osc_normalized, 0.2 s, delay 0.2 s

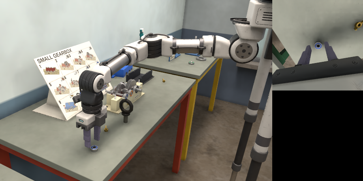R 706 389 39, 0 0 -100, -21 -98 0, 41. Base. Camera 360 1086 569, 25 -88 -40, -96 -29 5

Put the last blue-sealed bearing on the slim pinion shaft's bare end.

[0.001, 0.000, -0.062, 0.000, 0.000, 0.000, 0.25, 0.000, 0.000, 0.000]
